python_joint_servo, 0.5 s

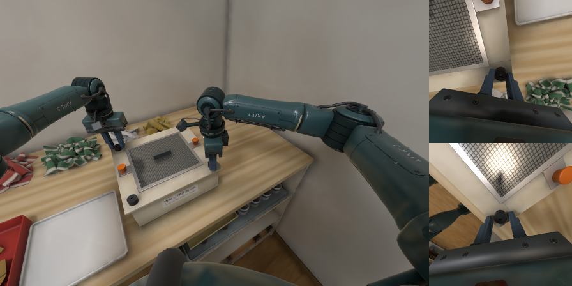R joints 80 27 -83 91 -99 93 161, 484 -96 131, 0 0 -100, 99 -13 0, 36. L joints 88 18 -92 38 -89 86 -164, 640 221 132, 1 0 -100, 7 100 0, 25. Torso joints 416. Base. Camera 112 -19 533, 74 -17 -65, -22 -98 0
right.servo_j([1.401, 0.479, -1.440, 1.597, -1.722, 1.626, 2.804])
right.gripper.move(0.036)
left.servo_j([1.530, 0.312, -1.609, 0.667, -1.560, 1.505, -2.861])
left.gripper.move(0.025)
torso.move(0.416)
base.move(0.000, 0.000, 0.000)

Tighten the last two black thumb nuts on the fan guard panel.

right.servo_j([1.417, 0.478, -1.459, 1.594, -1.708, 1.613, 2.228])
left.servo_j([1.531, 0.313, -1.611, 0.671, -1.561, 1.508, -2.856])
left.gripper.move(0.000)
